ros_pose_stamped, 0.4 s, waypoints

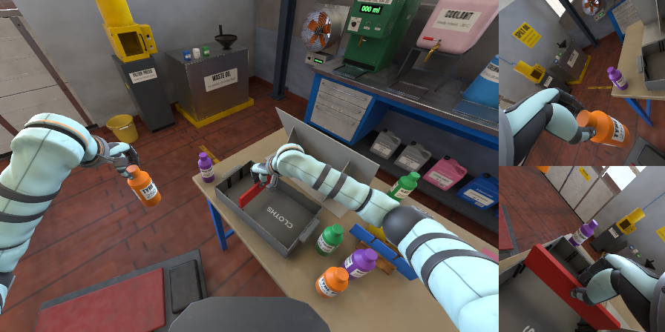R 509 -31 969, 0 1 -100, 70 71 1, 2, tips 12 30 104, 18 44 106, 2 45 105. L 421 309 1132, 0 0 -100, -100 -9 0, 22, tips 13 -22 104, 17 -58 105, 3 -56 105. Base. Head 0 45. Camera 87 2 1503, 69 0 -72, 0 -100 0
right_pose: {position: {x: 0.5088, y: -0.0307, z: 0.9690}, orientation: {x: -0.378, y: -0.926, z: -0.006, w: 0.001}}
right_gripper: {position: 0.0015}
right_thumb: {thumb_x: 0.0125, thumb_y: 0.0301, thumb_z: 0.1043}
right_index: {index_x: 0.0178, index_y: 0.0437, index_z: 0.1059}
right_middle: {middle_x: 0.0021, middle_y: 0.0446, middle_z: 0.1050}
left_pose: {position: {x: 0.4205, y: 0.3095, z: 1.1322}, orientation: {x: -0.739, y: 0.674, z: 0.001, w: 0.000}}
left_gripper: {position: 0.0222}
left_thumb: {thumb_x: 0.0125, thumb_y: -0.0223, thumb_z: 0.1043}
left_index: {index_x: 0.0174, index_y: -0.0581, index_z: 0.1054}
left_middle: {middle_x: 0.0032, middle_y: -0.0562, middle_z: 0.1045}
base: {forward: 0.0000, left: 0.0000, turn_left: 0.000}
head: {pan: 0.001, tilt: 0.785}

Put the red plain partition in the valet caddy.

right_pose: {position: {x: 0.5089, y: -0.0310, z: 0.9609}, orientation: {x: -0.378, y: -0.926, z: -0.006, w: 0.001}}
right_gripper: {position: 0.0000}
right_thumb: {thumb_x: 0.0189, thumb_y: 0.0670, thumb_z: 0.0824}
right_index: {index_x: 0.0150, index_y: 0.0161, index_z: 0.0891}
right_middle: {middle_x: 0.0045, middle_y: 0.0317, middle_z: 0.0974}
left_pose: {position: {x: 0.4203, y: 0.3093, z: 1.1332}, orientation: {x: -0.739, y: 0.674, z: 0.001, w: 0.001}}
left_gripper: {position: 0.0072}
left_thumb: {thumb_x: 0.0146, thumb_y: -0.0415, thumb_z: 0.0984}
left_index: {index_x: 0.0173, index_y: -0.0435, index_z: 0.1014}
left_middle: {middle_x: 0.0038, middle_y: -0.0499, middle_z: 0.1026}
base: {forward: 0.0001, left: 0.0000, turn_left: 0.000}
